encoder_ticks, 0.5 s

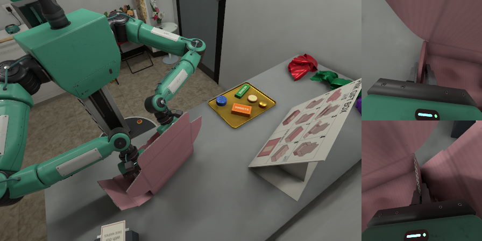R joints 65 41 -80 111 -140 87 -96, 614 -187 18, 49 -13 -86, -26 -97 1, 3. L joints 74 24 -90 105 39 -82 84, 626 32 37, 58 -1 -82, -2 -100 0, 20. Torso joints 555. Base. Camera 933 -253 695, -46 44 -77, 77 63 -9
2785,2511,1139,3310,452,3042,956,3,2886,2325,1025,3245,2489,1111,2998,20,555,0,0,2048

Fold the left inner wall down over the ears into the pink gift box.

2774,2515,1135,3308,438,3022,960,4,2886,2330,1026,3245,2490,1114,2994,0,554,0,0,2048
